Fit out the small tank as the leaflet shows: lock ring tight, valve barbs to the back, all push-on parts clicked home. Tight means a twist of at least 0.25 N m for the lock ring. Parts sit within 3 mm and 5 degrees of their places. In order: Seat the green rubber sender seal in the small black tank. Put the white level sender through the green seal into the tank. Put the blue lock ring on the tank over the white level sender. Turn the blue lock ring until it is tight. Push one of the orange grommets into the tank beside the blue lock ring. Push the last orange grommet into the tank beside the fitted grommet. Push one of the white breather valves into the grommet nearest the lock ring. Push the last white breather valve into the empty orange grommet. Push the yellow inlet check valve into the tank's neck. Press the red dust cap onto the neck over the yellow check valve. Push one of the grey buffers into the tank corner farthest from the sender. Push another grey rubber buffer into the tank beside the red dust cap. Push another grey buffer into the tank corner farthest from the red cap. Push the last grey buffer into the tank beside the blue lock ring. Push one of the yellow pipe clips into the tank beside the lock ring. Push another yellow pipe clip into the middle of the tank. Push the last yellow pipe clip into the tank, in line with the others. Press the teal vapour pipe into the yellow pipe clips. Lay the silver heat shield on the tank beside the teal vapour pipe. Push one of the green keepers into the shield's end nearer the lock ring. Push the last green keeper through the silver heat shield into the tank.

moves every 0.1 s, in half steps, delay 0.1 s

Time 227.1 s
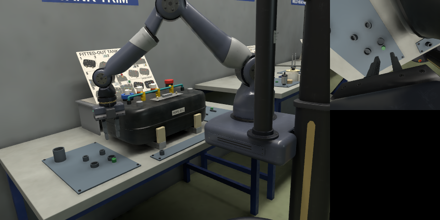C515 R441591485500600500591500542032e506474482

R500576496500476502500
R500556498500486502500
R502532500
hold
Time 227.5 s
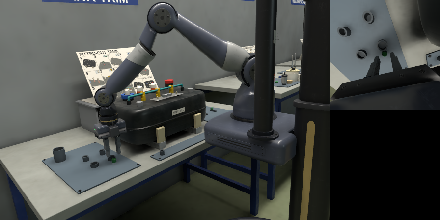C515 R441606484499600501583500556032e498484482

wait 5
R502498502
hold
hold
hold
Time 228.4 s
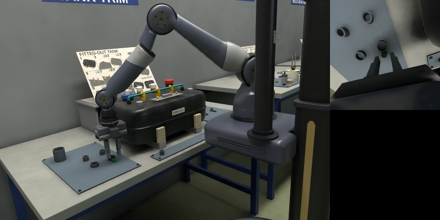C515 R441607485499600501583501555032e498484482

R500508500
R498518500
R498524502
R500520502
R502510500
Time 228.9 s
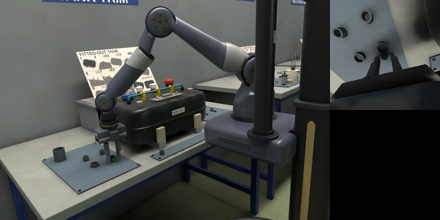C515 R441609485499600501583500555032e496487482

hold
hold
R502498500498500500468
hold
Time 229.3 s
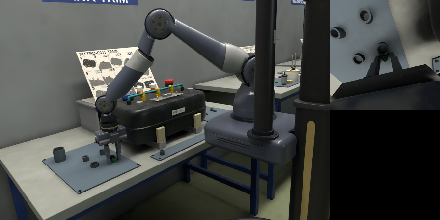C515 R440612485499600500583501555032e496488482

hold
hold
hold
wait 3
R502482500
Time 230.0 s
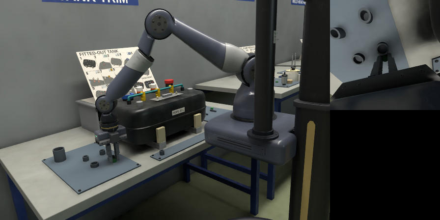C515 R440612485499600500583501555017e496488482

R502462502
R504436502500498500500
R504416504
R508402508500498500500
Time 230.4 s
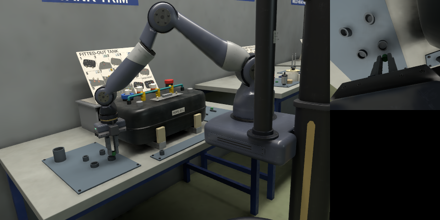C515 R441602485499600500583501556017e499483483

R512400512500496498500
R516400518
R522402524502496500500
R530406532500496500500
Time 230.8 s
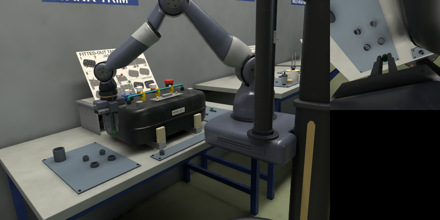C515 R443580488499600500582501558017e509470484

R537410539500496500500
R545418549
R551426555500496498500
R555436561500496498500
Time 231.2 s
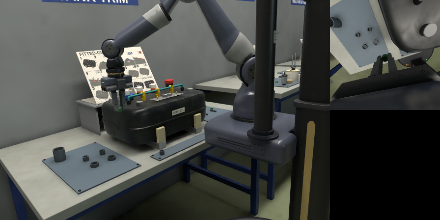C515 R450564496499600500580501560017e522459487

R557446565
R563454571500496500500
R567462573
R567470573502496500500
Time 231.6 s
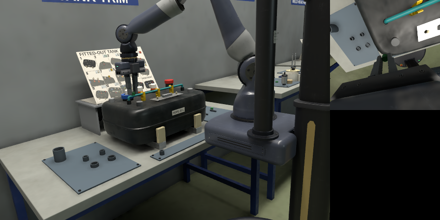C515 R465550512499600500578501562017e535451491

R567478575
R569490577500498498500
R567504575500496498500
R557528561
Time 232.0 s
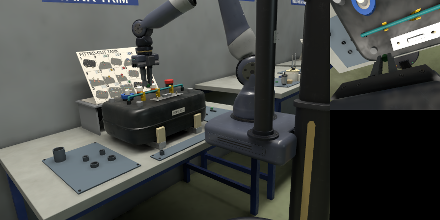C515 R479547528499600500577501564017e545447495

R543548545502498500500
R524550528502498500500
R508538510
R502520500
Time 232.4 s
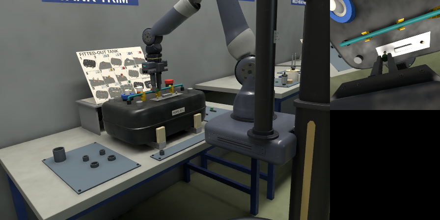C515 R487556537499600501575500566017e546448499

hold
R502498500
hold
R502500500
R500506500
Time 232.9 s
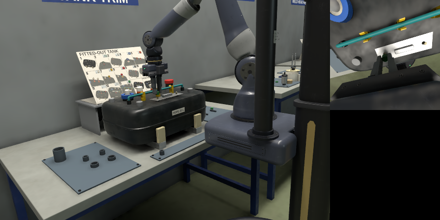C515 R487558537499600501575500566017e544449500

R502514498
R502516498
R502514500
R500508502
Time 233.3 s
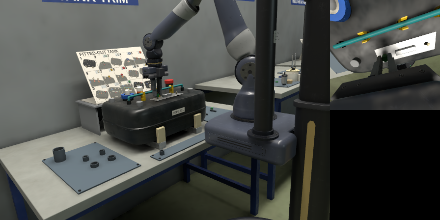C515 R487561537499600501575500566017e543449501

hold
R502500498
R502500496
R504500498
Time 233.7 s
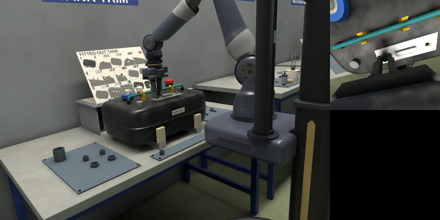C515 R487562537499600501575500566017e542450501

R504502500
hold
R502506500
R502512498
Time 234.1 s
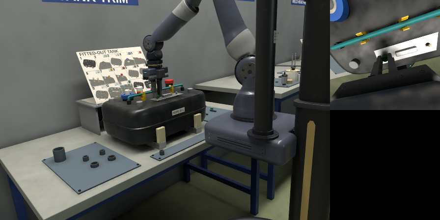C515 R487562537499600501575500566017e542450501

R502516498
R502516498
hold
R502504498
R502496498
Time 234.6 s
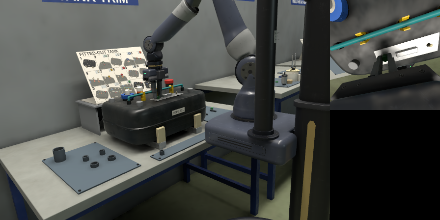C515 R487563537499600501575500566017e542450501

R502494498
hold
hold
R502496498500500500512
R502498498
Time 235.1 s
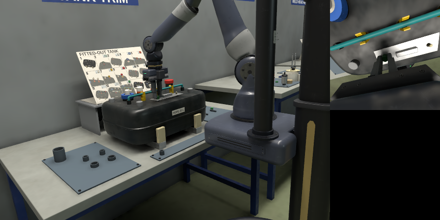C515 R487563537500600501575500566017e542450501

R502500500
hold
R502498500
R502492500
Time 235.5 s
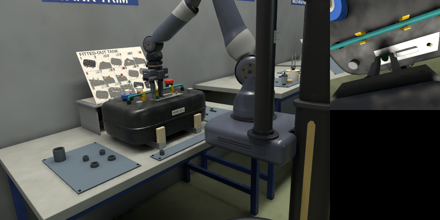C515 R487563537500600501575500566029e542450501

R500476500
R502460504
R514440518500506500500
R528430536500512500503
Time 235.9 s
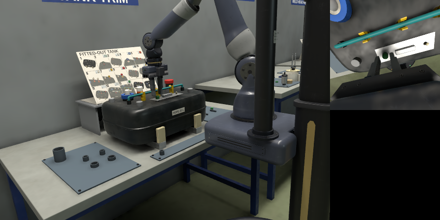C515 R487558537500600501575500566029e544449500

R545442557500514500500
R557462575500514500500
R565482585500514500500
R567496587500514500500
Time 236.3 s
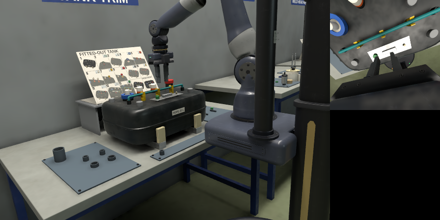C515 R496546549499600501582500558032e552446500

R567508591500516498500
R565514587500516498500
R567516587500514500500
R567516587502514500500
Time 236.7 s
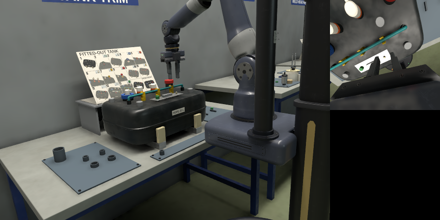C515 R510547568500600500588500548032e555448508

R565518587502514498500
R565520587502514498500
R565524587500516500500
R565526585500516500500
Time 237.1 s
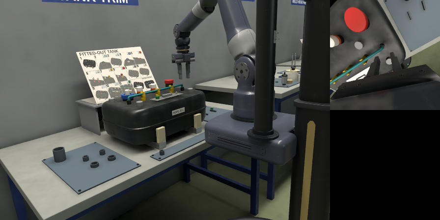C515 R524551586500600501592500539032e557452519

R563528585502514500500
R563528583502514500500
R563532581502516500500
R563536583502516500500
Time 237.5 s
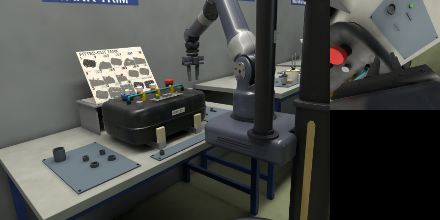C515 R539557605500600500596500528032e560459533

R561540581502514498500
R561546579500514498500
R557550577500514500500
R557556575502516500500
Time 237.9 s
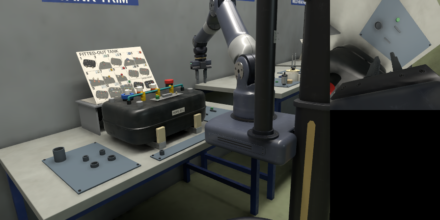C515 R552566623500600500599500517032e564471547

R551564569502516500500
R547572561502514500500
R541582553502514500500
R535588546502514500500
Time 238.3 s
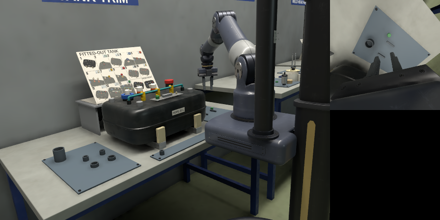C515 R564580638500600500600500506032e569489560

R522594532502514500500
R514590518502514500500
R506572508
R500548502502504500500
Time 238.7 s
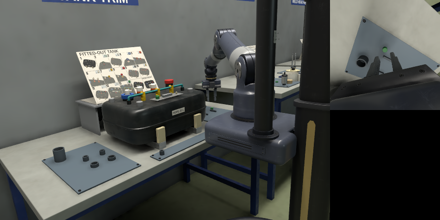C515 R569598645500600500600500496032e572507568

R498522498
hold
R500498498
hold
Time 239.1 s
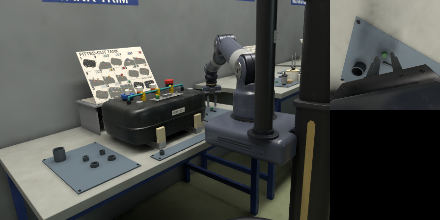C515 R570607646500600501600500493032e572512569

hold
hold
hold
R498498496
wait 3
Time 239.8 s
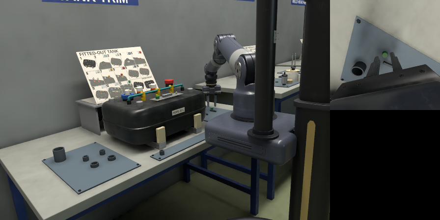C515 R569607646500600501600500493032e572511569

R500506500
R500516500
R500522500
R502518500
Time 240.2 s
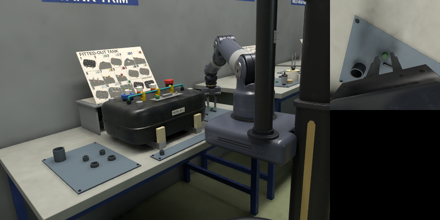C515 R569609646500600501600500493032e572513569

hold
R500502498
R500498498500500500468
hold
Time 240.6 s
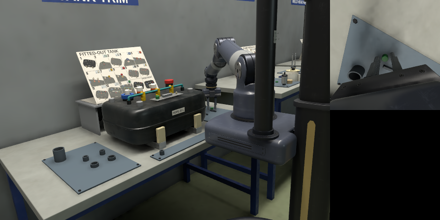C515 R569612646500600501600500493032e572515570

hold
R500498498
hold
hold
hold
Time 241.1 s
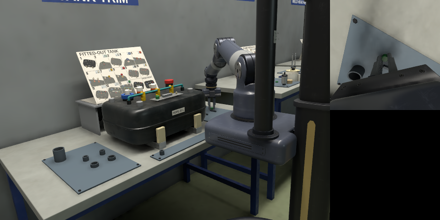C515 R569612646500600501600500493017e572515570

hold
R500480498
R500460498
R498432496500494500500
R496414490500488500500
R488400478500484500500
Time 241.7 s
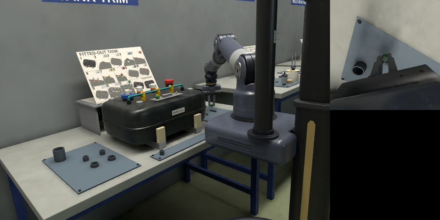C515 R569604646500600501600500495017e572510568

R482400468500482500500
R473402456500482500500
R467412446498484500500
R461420439498484500500
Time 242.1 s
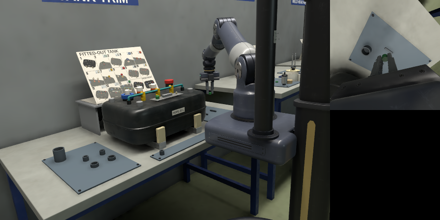C515 R565583640500600501600500508017e570491561

R457428433500482500500
R453436427500482500500
R451444421498484500500
R449450417498482500500
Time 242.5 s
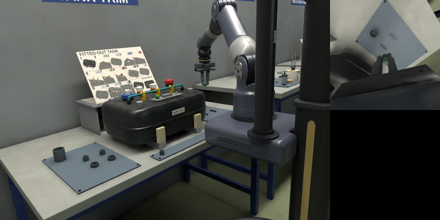C515 R556567626500600502598499520017e566473549

R449456419498482500500
R445458415498482500500
R445464415500484500500
R445468413500484500500
